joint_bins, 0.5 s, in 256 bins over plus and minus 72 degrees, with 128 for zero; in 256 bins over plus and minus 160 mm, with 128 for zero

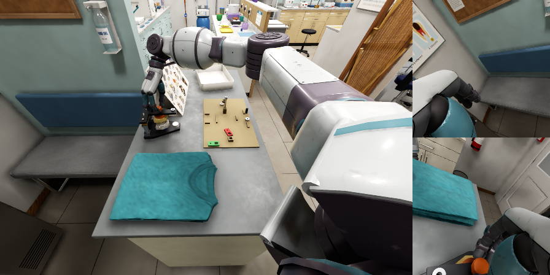R joints 111 51 -95 68 128 -85 -91, 767 -363 141, -1 -2 -100, -26 97 -2, 22, tips 22 37 152, 34 79 154, 9 80 154. L joints 106 39 -45 106 61 -110 49, 721 175 465, 0 0 -100, -100 0 0, 119, tips 22 14 152, 30 -130 154, 6 -130 154. Torso joints 487. Base. Head -47 45. Camera 167 -58 573, 48 -51 -71, -73 -68 0

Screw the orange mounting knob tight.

137 147 115 163 98 183 221 14 128 130 127 127 127 127 128 127 127 128 128 128 128 128 128 128 255 128 128 128 128 128 128 128 128 128 129 128 128 128 128 128
